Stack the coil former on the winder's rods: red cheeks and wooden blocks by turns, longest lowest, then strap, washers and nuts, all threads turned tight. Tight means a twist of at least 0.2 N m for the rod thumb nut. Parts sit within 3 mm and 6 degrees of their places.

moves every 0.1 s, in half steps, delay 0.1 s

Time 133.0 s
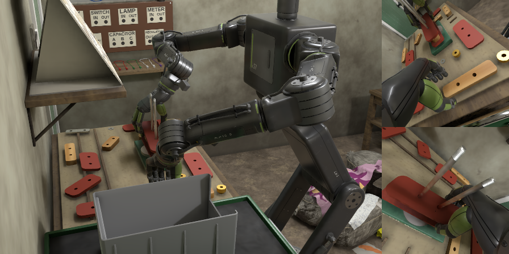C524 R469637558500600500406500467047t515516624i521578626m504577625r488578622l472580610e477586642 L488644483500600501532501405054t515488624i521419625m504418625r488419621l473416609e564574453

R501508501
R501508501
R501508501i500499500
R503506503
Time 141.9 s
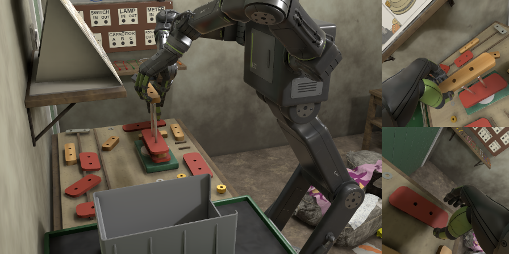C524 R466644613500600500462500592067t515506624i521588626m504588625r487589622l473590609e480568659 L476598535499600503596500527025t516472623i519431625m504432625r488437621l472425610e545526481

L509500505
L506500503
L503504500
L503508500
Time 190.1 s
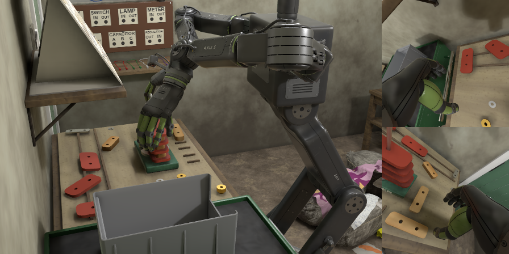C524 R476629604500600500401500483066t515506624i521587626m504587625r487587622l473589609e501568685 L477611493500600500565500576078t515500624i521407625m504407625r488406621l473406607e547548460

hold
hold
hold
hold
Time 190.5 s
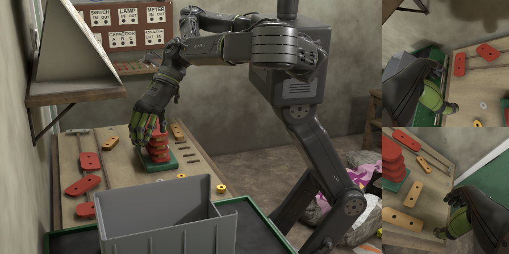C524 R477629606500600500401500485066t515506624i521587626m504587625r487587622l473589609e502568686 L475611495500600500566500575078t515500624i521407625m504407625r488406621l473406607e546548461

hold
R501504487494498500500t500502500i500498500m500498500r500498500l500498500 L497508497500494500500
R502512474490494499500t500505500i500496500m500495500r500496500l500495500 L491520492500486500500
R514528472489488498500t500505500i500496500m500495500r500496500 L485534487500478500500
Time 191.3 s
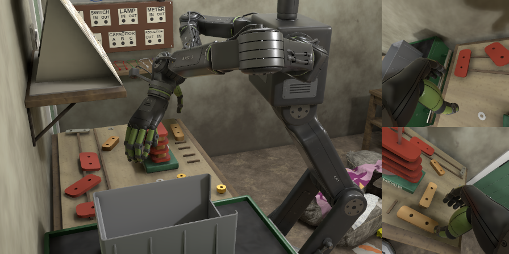C524 R481637599503599490403500477056t515512624i521583625m504583625r487582622l473584609e501575686 L470621491500600500549499587078t515500624i521407625m504407625r488406621l473406607e538551464

R517532496497500500500t500496500i500501500m500500501 L473550476499464501500
R506516497m500501500 L473548476499466501500
R503504500 L472548475500466500500
L472544475500464500500
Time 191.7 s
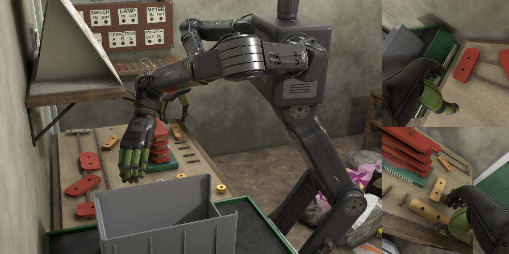C524 R486644597503599486403500476052t515514624i521581625m504581625r487582622l473584609e501581685 L463634485500600500522500598078t515500624i521407625m504407625r488406621l473406607e527558471

L473538476499464501500
L470530476499466501500
L469522475499466501500
L468508476500466500500
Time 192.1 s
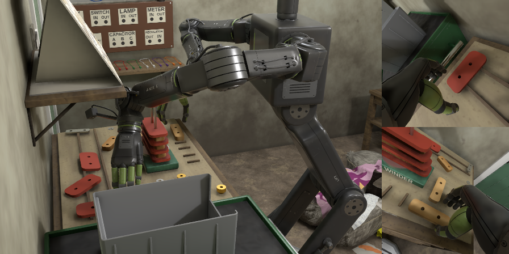C524 R486644598503599486403500476054t515513624i521581625m504582625r487582622l473584609e501581685 L457642480500600500498500600078t515500624i521407625m504407625r488406621l473406607e521564475

L469496478500468500500e464518543
L472490480499474501500
L479492484499480501500
L488500489500486500500
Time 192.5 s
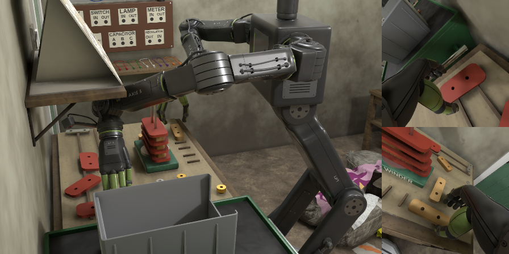C524 R486644598503599486403500476054t515513624i521581625m504582625r487582622l473584609e501581685 L449642475500600500473500596078t515500624i521407625m504407625r488406621l473406607e513569485

L494508495500492500500
L497506497499496501500
hold
hold
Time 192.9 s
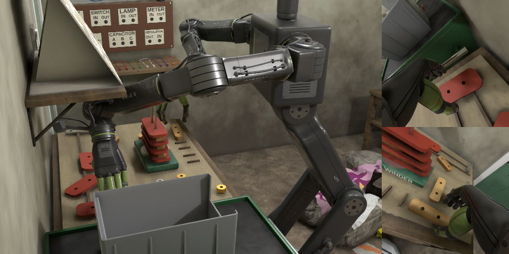C524 R486644598503599486403500476054t515513624i521581625m504582625r487582622l473584609e501581685 L448644474500600500468500595078t515500624i521407625m504407625r488406621l473406607e512571487

hold
L503498500
hold
R501498499 L504498498
L503498497
R501498499
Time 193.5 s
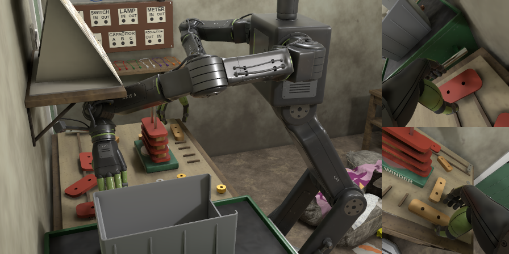C524 R486644597503599486403500476054t515513624i521581625m504582625r487582622l473584609e501581685 L448644473500600500468500595078t515500624i521407625m504407625r488406621l473406607e512571487

L503498500
hold
Rm500499500
R507498501
R511502502500502500500
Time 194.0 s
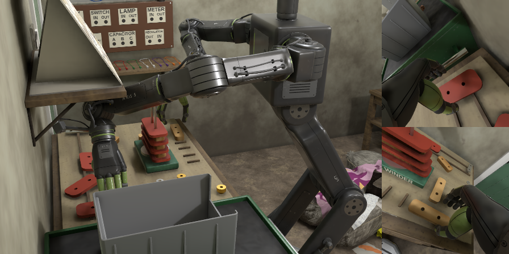C524 R486644597503599486403500476054t515512624i521581625m504581625r487582622l473584609e501581685 L448644473500600500468500595078t515500624i521407625m504407625r488406621l473406607e512571487

R509514502e497502497
R504526501
R503528500
R503526500
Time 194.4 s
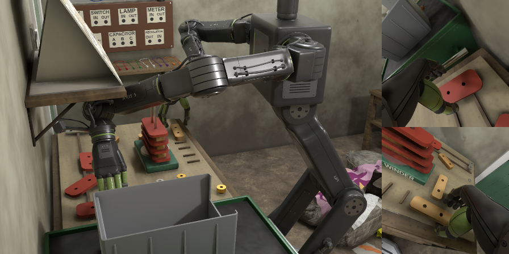C524 R487648598503599486403500477054t515512624i521581625m504581625r487582622l473584609e501582684 L448644473500600500468500595078t515500624i521407625m504407625r488406621l473406607e512571487

R503514500
hold
hold
hold
Rt500506500i500494500m500494500r500494500l500493500
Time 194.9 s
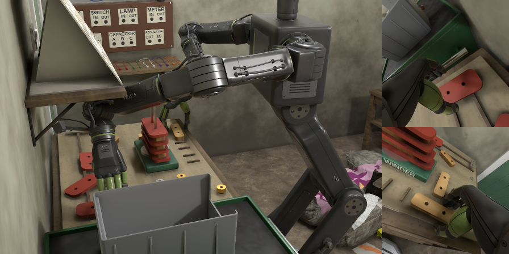C524 R487651598503599486403500477054t515512624i521581625m504581625r487582622l473584609e501584684 L448644473500600500468500595078t515500624i521407625m504407625r488406621l473406607e512571487

Rt500512500i500488500m500488500r500488500l500487500
Rt500512500i500488500m500488500r500488500l500487500
Rt500510500i500490500m500495500r500494499l500495500
Rt500502500i500496500m500496500r500496499l500496500
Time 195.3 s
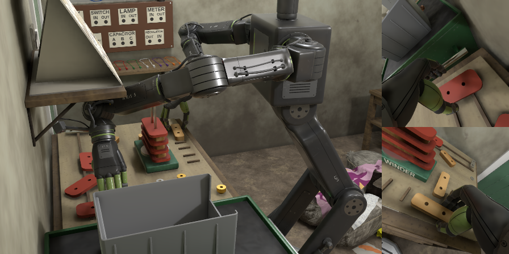C524 R487651598503599486403500477030t515524624i521569625m504569625r487570622l473571609e501584684 L448644473500600500468500595078t515500624i521407625m504407625r488406621l473406607e512571487

Rt500498500i500501500m500499500r500495500l500495500
Rt501516496i500492498m500495499
Rt504535487i499482495m500491497
Rt505545478i499475491m500487495r501493498
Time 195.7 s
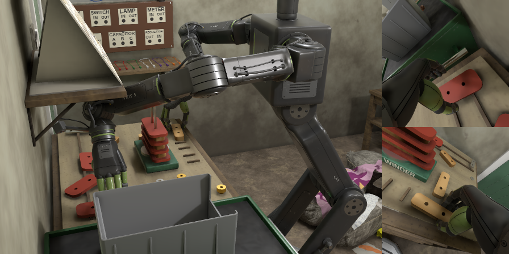C524 R487651598503599486403500477027t516526624i521568625m504568625r487566622l473566609e501584684 L448644473500600500468500595078t515500624i521407625m504407625r488406621l473406607e512571487

Rt504541480r501491497
Rt504539482i499474491m501485495l500497500
Rt502534485i499477492m501486495r501493498
Rt500528490i500481495m501490497r501495499
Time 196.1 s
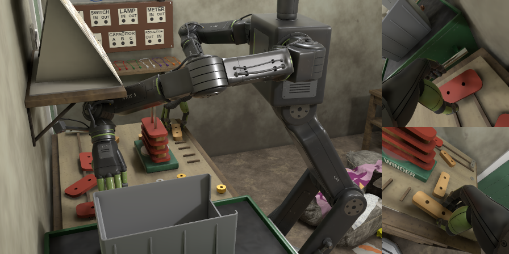C524 R487651598503599486403500477025t518527624i520568625m504566625r487564621l472564609e501584684 L448644473500600500468500595078t515500624i521407625m504407625r488406621l473406607e512571487

Rt499525491i501484495m500492497r500497499l500509500
Rl500511500
Rl500509500
Rm501492497
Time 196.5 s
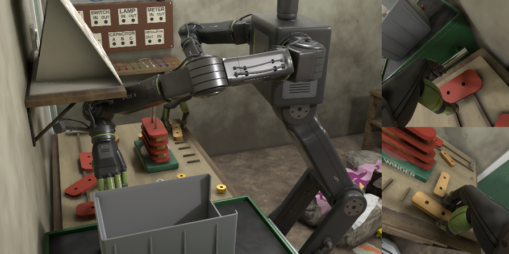C524 R487651598503599486403500477026t517526624i521568625m503567625r487565622l472573609e501584684 L448644473500600500468500595078t515500624i521407625m504407625r488406621l473406607e512571487

Ri499484496
Rt500527491r501496499
hold
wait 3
R499484499 L506504503500502500500
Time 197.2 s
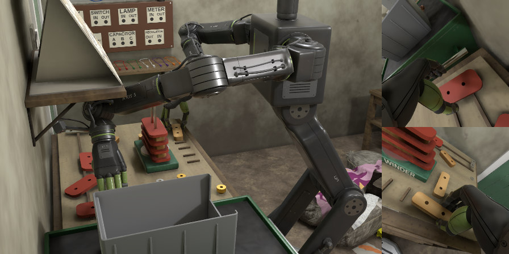C524 R487651598503599486403500477026t517526624i521568626m504567625r488565622l472574609e501584684 L448644473500600500468500595078t515500624i521407625m504407625r488406621l473406607e512571487

R495464493500498500500 L509506502
R483446480500496500500 L508496500
R474434466500494500500 L506486500
R469422453500490500500e473444465 L501490501
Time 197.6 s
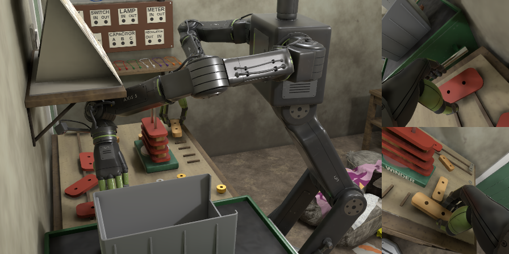C524 R484643595504599486403500475026t517526624i521568626m504567625r488565622l472574609e499579682 L449644473500600500469500595078t515500624i521407625m504407625r488406621l473406607e513570485

R470414443501488501500 L500500500500498500500
R477408442501488501500 L500502500
R486406444500490500500
R492402447499490501500
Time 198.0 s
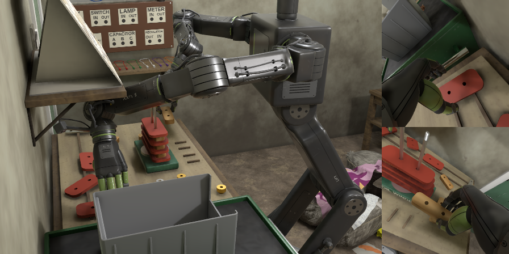C524 R478624583504599487406500467026t517526624i521568626m504567625r488565622l472574609e493566672 L448644473500600500468500595078t515500624i521407625m504407625r488406621l473406607e512571486

R494402446499490501500e488442457
R491406444499492501500e489444450
R486412438500492500500e490448442
R474426433
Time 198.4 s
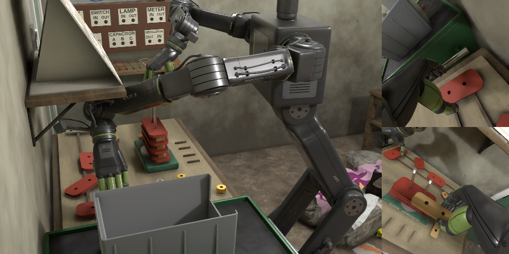C524 R476604570505599487408499460026t517526624i521568626m504567625r488565622l472574609e491554662 L448644473500600500468500595078t515500624i521407625m504407625r488406621l473406607e512571486

R462442431499498501500
R460468440
R463490451
R476508470
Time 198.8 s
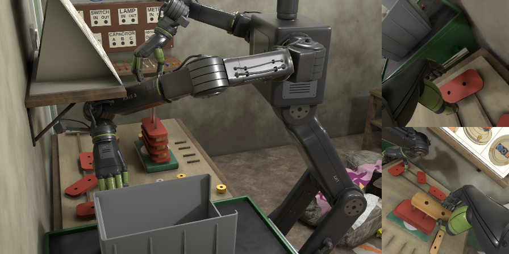C524 R469594558505599487409499459026t517526624i521568626m504567625r488565622l472574609e489551651 L448644473500600500468500595078t515500624i521407625m504407625r488406621l473406607e512571486

R488518486499502501500
R497514497
hold
hold
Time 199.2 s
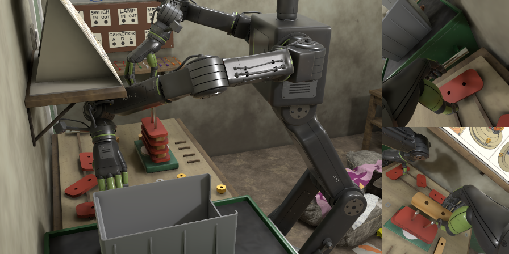C524 R465597553505599487409499460026t517526624i521568626m504567625r488565622l472574609e487553646 L448644473500600500468500595078t515500624i521407625m504407625r488406621l473406607e513571486

hold
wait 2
R502498504
L503496506
R503496506
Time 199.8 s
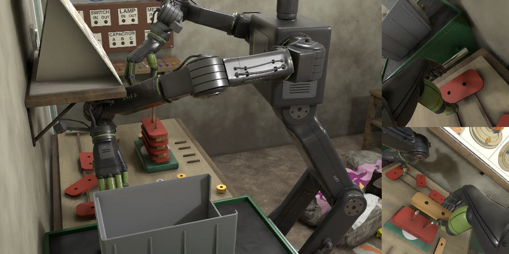C524 R465597553504599487409499460026t517526624i521568626m504567625r488565622l472574609e487553646 L448644473500600500468500595078t515500624i521407625m504407625r488406621l473406607e513571486

hold
hold
hold
R506498503 L497496503t500499500i500501500m500501500r500501500
R513500504 L493500507500502500500
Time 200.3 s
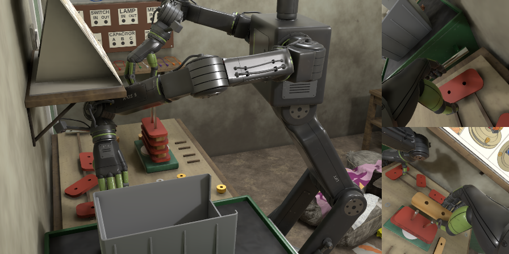C524 R465597553504599487409499460026t517526624i521568626m504567625r488565622l472574609e487553647 L448644473500600500468500595078t515500624i521407625m504407625r488406621l473406607e513571486

R519500503497500500500 L496510507
R520500502 L500522503
R517502502497498500500 L503526503
R514504502 L503524503
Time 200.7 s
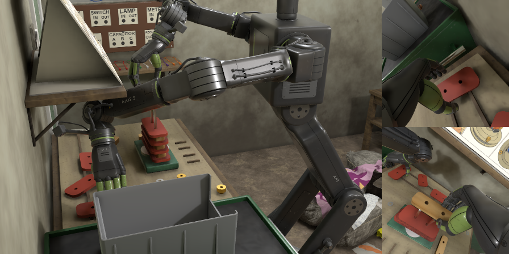C524 R468597553504599486409498460026t517526624i521568626m504567625r488565622l472574609e487553647 L447648474500600500469500595076t515499624i521407625m504408625r488407621l473406607e511573488

R511504502499500499500 L503512503
R506504503
R503504503
R503506503
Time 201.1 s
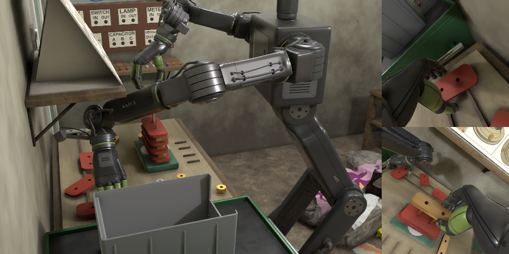C524 R470599553505599485409498459026t517526624i521568626m504567625r488565622l472574609e487554648 L447650474500600500469500595076t515499624i521407625m504408625r488407621l473406607e511575488

R503510503
R503514503
R503516503e499506501
R501518501e499506499
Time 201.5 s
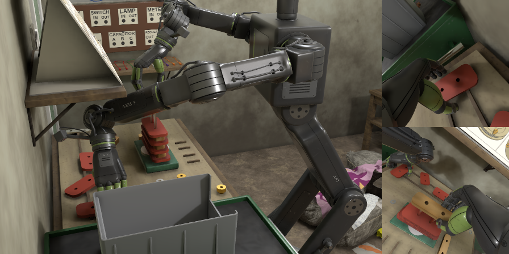C524 R470602553505599485409498459026t517526624i521568626m504567625r488565622l472574609e487555648 L447650474500600500469500595076t515499624i521407625m504408625r488407621l473406607e511575488

R501510501
hold
R503498503
hold
R503500503 Lt500492500i500506500m500506500r500507500l500505502
R503510503 Lt500486500i500512500m500512500r500513500l500511502
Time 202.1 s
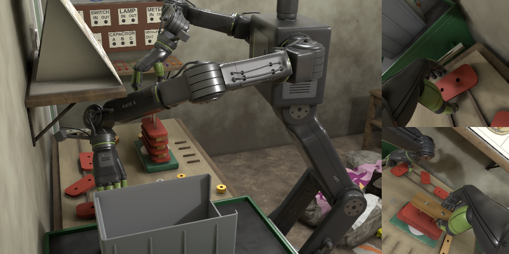C524 R470604553505599485409498459026t517526624i521568626m504567625r488565622l472574609e487556648 L447650474500600500469500595076t515499624i521407625m504408625r488407621l473406607e511575488

R501524501 L501498501t500486500i500512500m500512500r500513500l500512502
R500542503 Lt500498500i500501500m499500500r500505500l500505500
R501554501 Lt500489500i500504500m500501500r500502500l500502500
R503558503 Lt502470494i500514499m500506499r500504500
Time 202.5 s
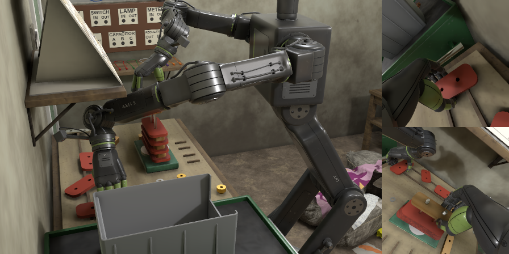C524 R470611553505599485409498459026t517526624i521568626m504567625r488565622l472574609e486561647 L447650474500600500469500595056t516488624i521417625m504417625r488419621l473417609e511575489

R503552503e496528502 Lt504453484i500525495m501513497r500506499
R503538503e497520500 Lt504454483i500526495m500512497r500508499
R501524501e498514496 Lt503453481i499530493m500517496l500505500
R501512501 Lt502456483i499529494m500516497
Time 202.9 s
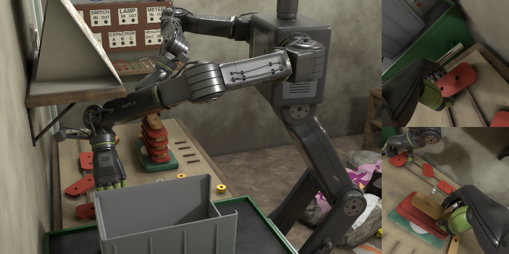C524 R470621553505599485409498459026t517526624i521568626m504566625r488565622l472574609e485565647 L447650474500600500469500595049t517482624i521418625m504418625r487419621l473418610e511575489

R503506503 Lt501462487i500524495m501514497r501507499
Lt500469491i501520497m501511498r501504500
Lt499477495i500515498m501508499r501503500
Lt498485497i500510499m500506499r500502500
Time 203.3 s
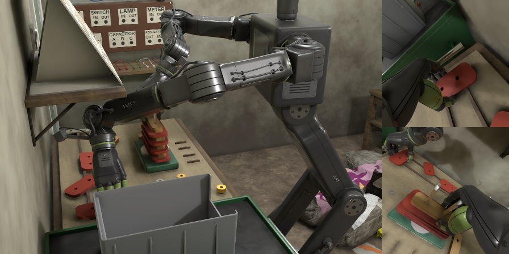C524 R470623553505599485409498459026t517526624i521568626m504566625r488565622l472574609e485566647 L447650474500600500469500595050t517483624i521418625m504419625r488419621l473423610e511575489

Lt497489498i500508499m500505499r500502500
Lt498490499i500507500m500504500l500492500
Lr500501500
Lt500488499i500506500
